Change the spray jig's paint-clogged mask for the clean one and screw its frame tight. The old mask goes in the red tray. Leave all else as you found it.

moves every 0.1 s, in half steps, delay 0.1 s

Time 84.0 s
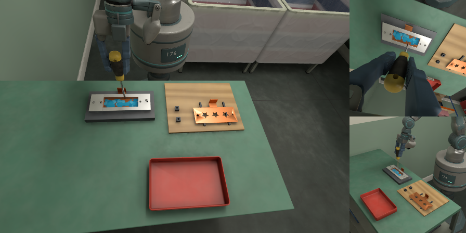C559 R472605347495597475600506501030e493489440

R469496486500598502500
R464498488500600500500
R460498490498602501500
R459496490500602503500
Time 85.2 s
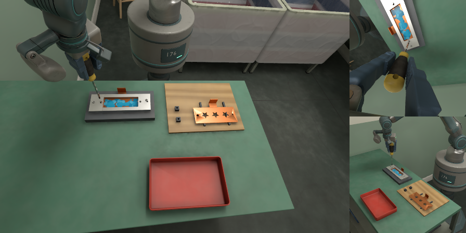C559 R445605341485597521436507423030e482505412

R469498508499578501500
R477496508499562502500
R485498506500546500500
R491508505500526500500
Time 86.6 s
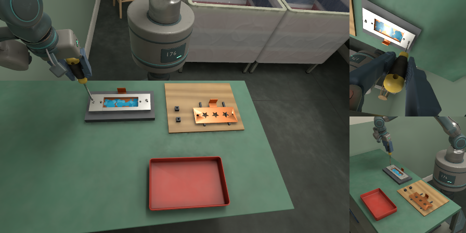C559 R437608342500597526403507476030e473512407

R501506504
R501506502
R501508502
R501508502
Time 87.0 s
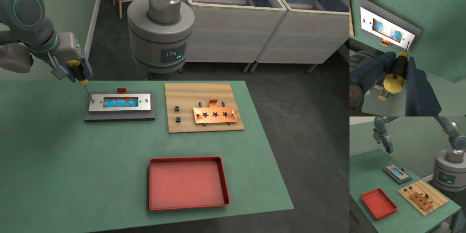C559 R437610342500597526403507476030e472513407

R501496502
hold
hold
hold
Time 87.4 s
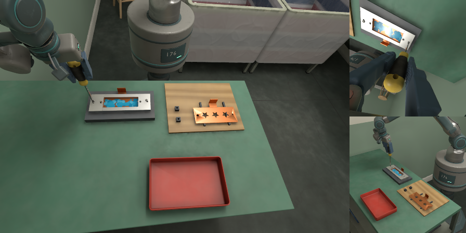C559 R437610342500597526403507476030e472513407

hold
hold
hold
hold
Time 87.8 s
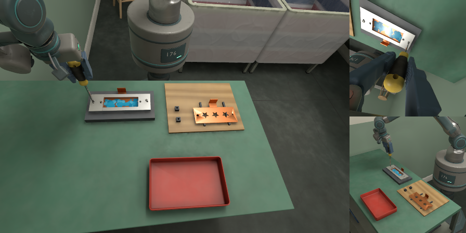C559 R437610342500597526403507476030e472513407

hold
hold
hold
hold
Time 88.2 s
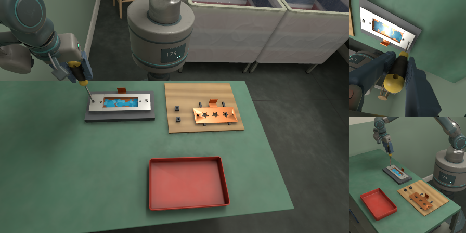C559 R437610342500597526403507476030e472513407

hold
hold
hold
hold
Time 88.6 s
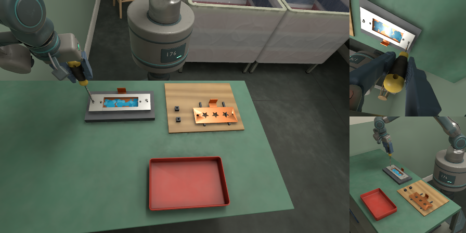C559 R437610342500597526403507476030e472513407

hold
hold
R507502496500452500500
R513504489500404500500
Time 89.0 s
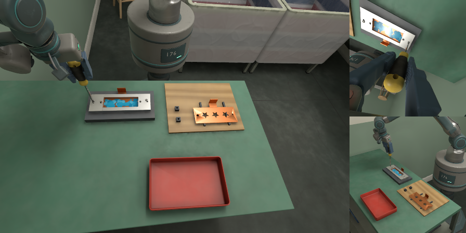C559 R437610342500597526403507476030e472513407

R517504490498384499500
R516504494498382496500
R514504501499384496500
R515504503500384496500
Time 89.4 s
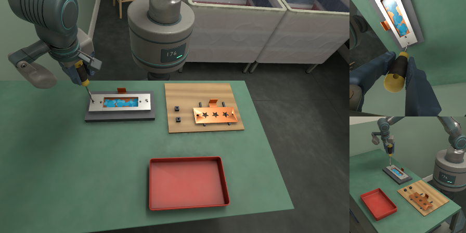C559 R440610340480596518449506414030e480508410

R515504508501382496500
R515504511500384498500
R512504514500388498500
R510504514501392496500
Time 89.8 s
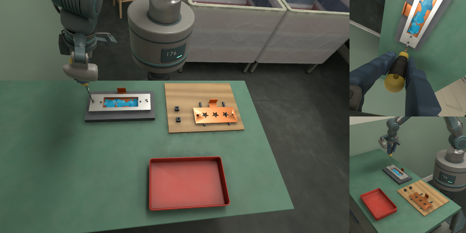C559 R443611341473596496534506406030e485499421

R506504513502400497500
R503504514503408500500
R503504515503410500500
R501504515502412499500
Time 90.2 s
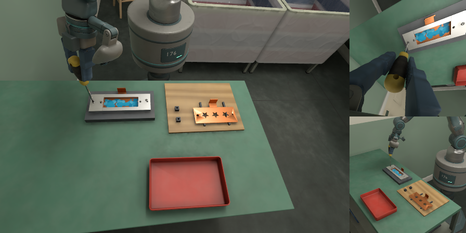C559 R444611343483596479589506456030e484495429

R498504515502414499500
R495504513502414502500
R495504512502410502500
R494504511502406500500
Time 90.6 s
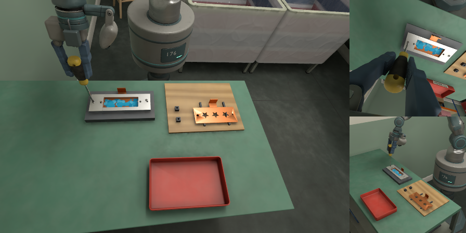C559 R444611345500596473598506520030e480494432

R489504511500396500500
R487504509499388502500
R487504504499384501500
R487502502498384501500
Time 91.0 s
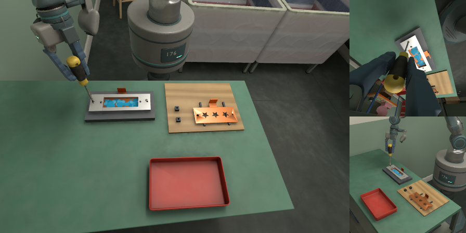C559 R442611347519596481556506583030e473498428

R489502500498384501500
R494500501496392503500
R498500502496432502500
hold
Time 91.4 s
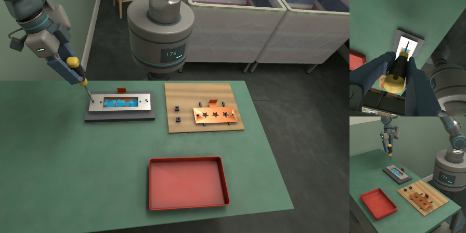C559 R439611347526596502474505597029e467506418

R501500503498496499500
hold
hold
hold
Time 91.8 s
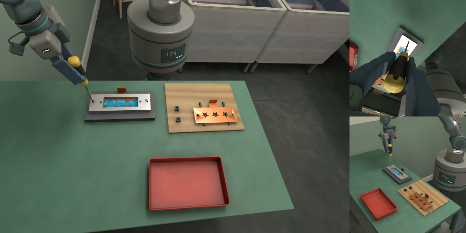C559 R439611347526597504464506593029e467507417

hold
hold
hold
hold
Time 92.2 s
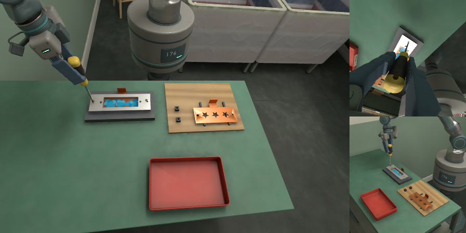C559 R439611347526597504464506593029e467507417

hold
hold
hold
hold
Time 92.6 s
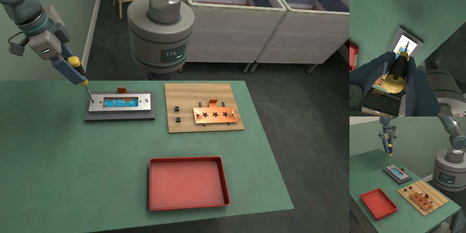C559 R439611347526597504464506593029e467507417

hold
hold
R501494503
R500488504500508500500
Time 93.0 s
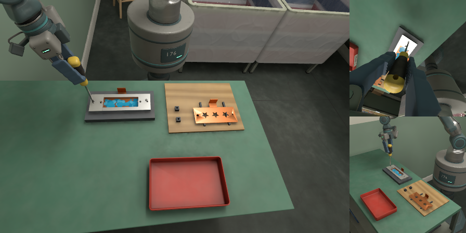C559 R439611347526597504464506593029e467507417

R510486508500550500500
R519492511500594500500
R521494507500612500500
R518496498500616500500
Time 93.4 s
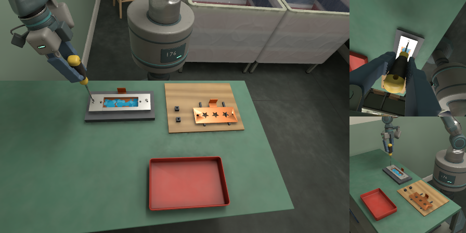C559 R441609348525597495499506600029e469502423

R517496493500616500500
R514496492501614502500
R510496490501606502500
R508496488500598500500
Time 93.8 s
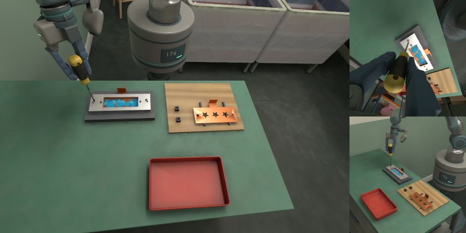C559 R444609346512597477576506565029e477496431

R504496489498594499500
R502496490500592500500
R498496487500590502500
R496498488500590502500
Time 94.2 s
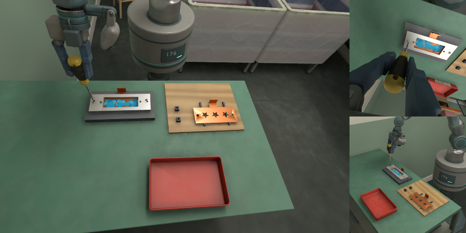C559 R445609343494597475600506499029e482494432

R494498491500590500500
R493496492500592500500
R489496492498600501500
R488498494498606501500
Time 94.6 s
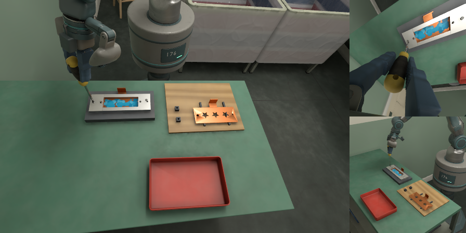C559 R444609340480597484577506437029e484496426

R485496496499612502500
R483496498501616503500
R482496503499616502500
R483498509500616502500
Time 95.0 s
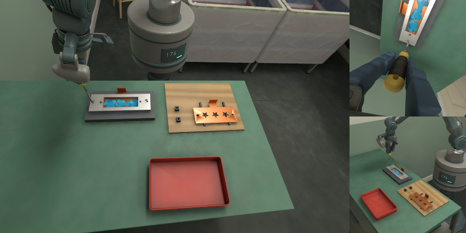C559 R441609339474597505505506400029e483502416

R486496514500616500500
R489496515500616500500
R496498515499616503500
R502498513500606503500
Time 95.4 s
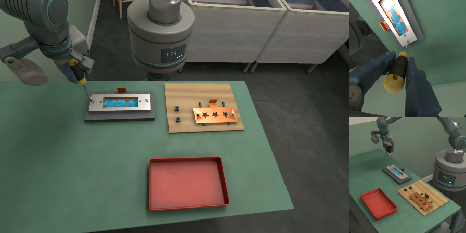C559 R437609341488597523427507432029e476510408

R502500508500564500500
R501502504
R501504504
R501506502
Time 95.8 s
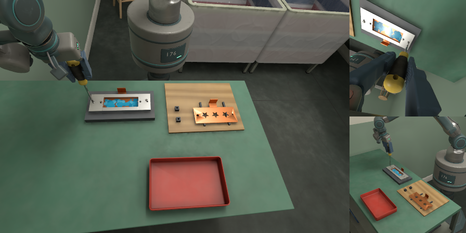C559 R437610342500597526403506476029e472513407

hold
hold
hold
hold
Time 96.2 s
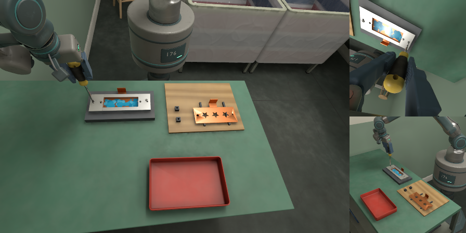C559 R437611342500596527403507476029e472513406

hold
hold
hold
hold
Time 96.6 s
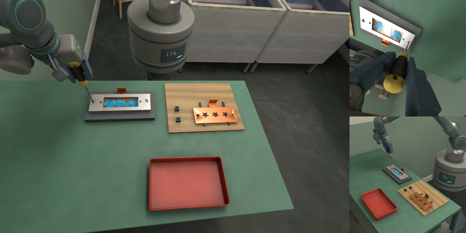C559 R437611342500596527403507476029e472513406

hold
hold
hold
hold
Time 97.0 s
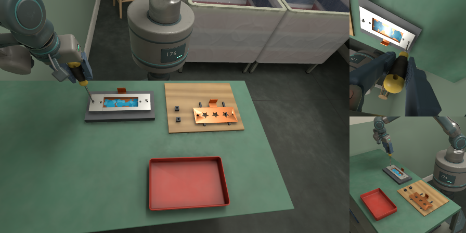C559 R437611342500596527403507476029e472513406

hold
hold
hold
R507502496498452499500
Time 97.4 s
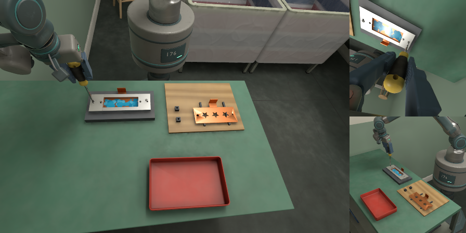C559 R437611342500596527403507476029e472513406

R513504491498402499500
R519504491498384499500
R518504495498382499500
R514504501499382496500
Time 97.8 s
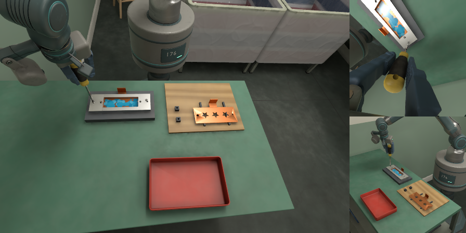C559 R439611340484596523431506428029e478510408

R514504504500382496500
R513504507501382496500
R513504509500382498500
R513504512500386498500
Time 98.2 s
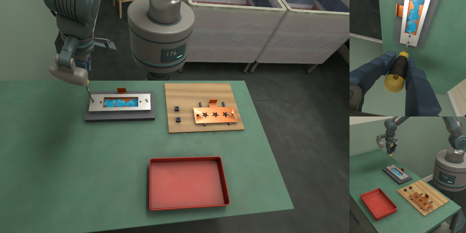C559 R442611340473596502512506401029e484501418

R510504514501392498500
R506504516504400498500
R505504515504408498500
R503506515503412500500
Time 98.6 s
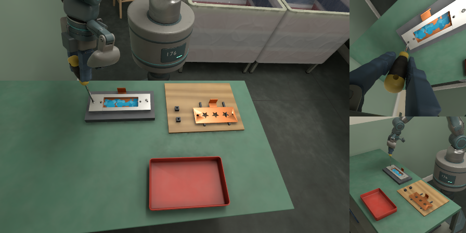C559 R444610342480596482580505440029e484495428

R501506515502412499500
R498506515502412499500
R496506515502412502500
R494506514502408502500
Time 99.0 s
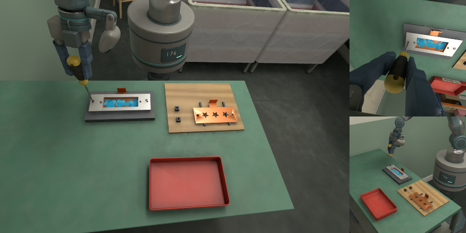C559 R444610345496596473600505502029e481494432

R491504513502406502500
R489504511501398503500
R488504509501388503500
R486504506499382501500
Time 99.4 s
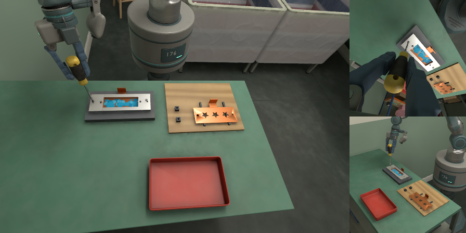C559 R442610346514596477574505567029e475497430

R485504503497382502500
R488504503497382503500
R492502501496388503500
R496502502498426502500
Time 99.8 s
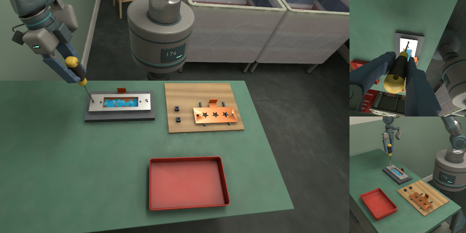C559 R439611347527596496496505600029e467504420

R501502504498470501500
hold
hold
hold
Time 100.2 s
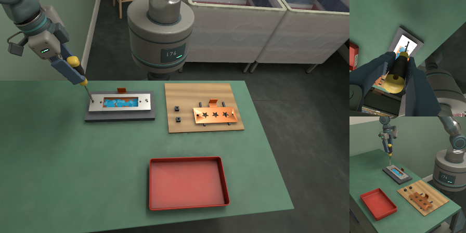C559 R439611347526596504464506593029e467507417

hold
hold
hold
hold
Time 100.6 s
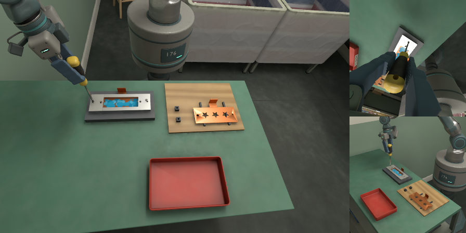C559 R439611347526596504464506593029e467507417

hold
hold
hold
hold
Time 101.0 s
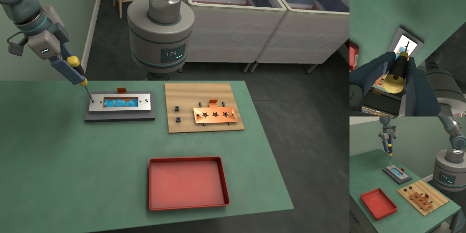C559 R439611347526596504464506593029e467507417

hold
hold
hold
R501494503
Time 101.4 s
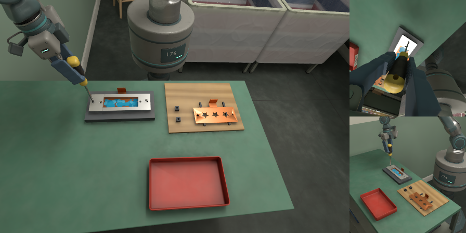C559 R439611347526596504464506593029e467507417

R503488503500508500500
R510486508500548500500
R519492511499592502500
R521494507500614502500
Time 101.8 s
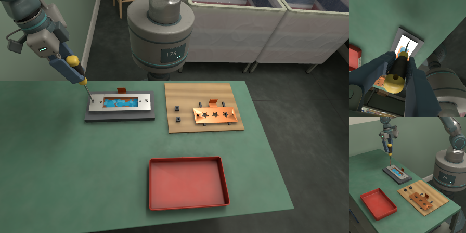C559 R439609347527596500478506597029e468505420

R520496500500616500500
R517496493500616500500
R513496490500614500500
R510496490500606500500
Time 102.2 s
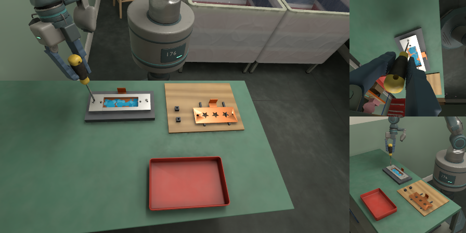C559 R443609347517596480560506580029e475497429

R506498490500598500500
R504496489500592500500
R502496488500590500500
R500496490500588502500
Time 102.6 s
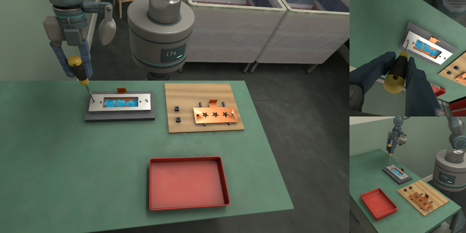C559 R445609344499596474598506517029e481494432

R496498490500588502500
R495496491500590500500
R492496490500592500500
R489496492498598501500
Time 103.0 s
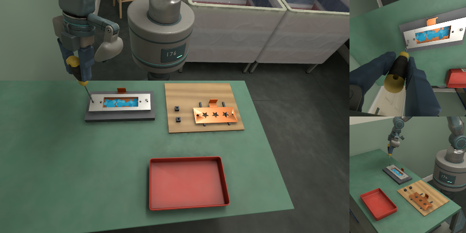C559 R444609341483597481588506452029e484495428

R488498494498604501500
R484496497499612501500
R484496500501616503500
R484498503499616502500
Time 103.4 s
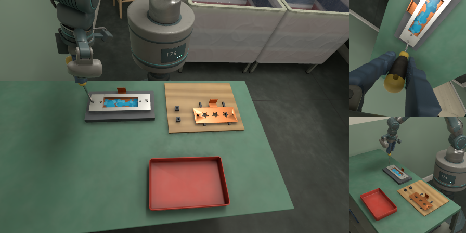C559 R442609339474597498529506404029e484500419

R483498507500616502500
R485496512500618500500
R488496515500616500500
R494498516499616503500
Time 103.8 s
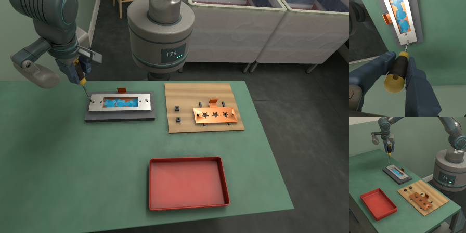C559 R438609340482596520445507417029e478508410

R500498514500608503500
R504500509500568500500
R502502505
R501504504
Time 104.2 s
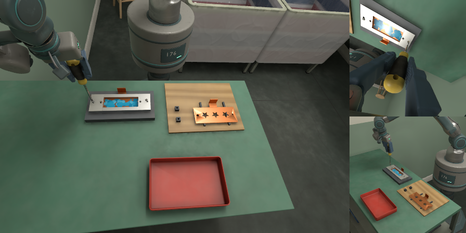C559 R437609342499596526403506475029e473512407

R501506502
R501504502500500500500
hold
hold
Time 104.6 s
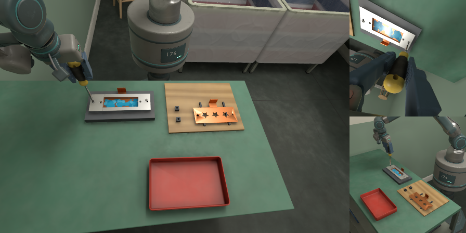C559 R437611342500596527403506476029e472513406

hold
hold
hold
hold
